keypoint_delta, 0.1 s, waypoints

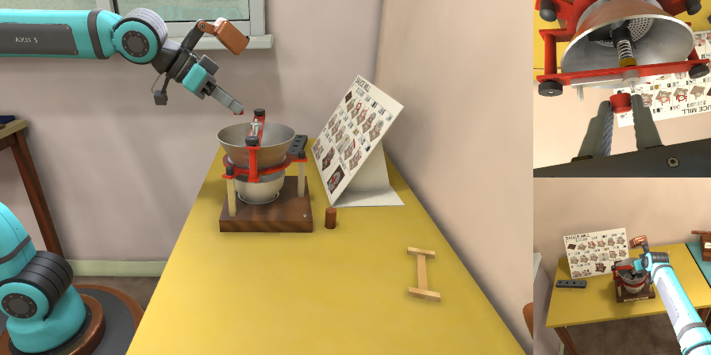R -70 191 756, 74 65 16, -22 0 98, 22. Base. Camera 455, -1 43 90, 100 2 0

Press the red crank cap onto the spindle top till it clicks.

R536486520496498521505498479 B500500500
